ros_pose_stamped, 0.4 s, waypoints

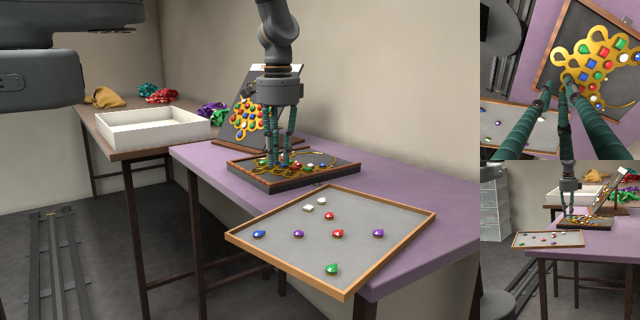R 578 34 64, -1 0 -100, 38 93 -1, 28. Camera 98 -652 325, 46 84 -30, 87 -49 -3
pose: {position: {x: 0.5777, y: 0.0343, z: 0.0639}, orientation: {x: -0.192, y: -0.981, z: 0.002, w: 0.004}}
gripper: {position: 0.0278}

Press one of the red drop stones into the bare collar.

pose: {position: {x: 0.5550, y: -0.1146, z: 0.0555}, orientation: {x: -0.091, y: -0.996, z: 0.000, w: 0.006}}
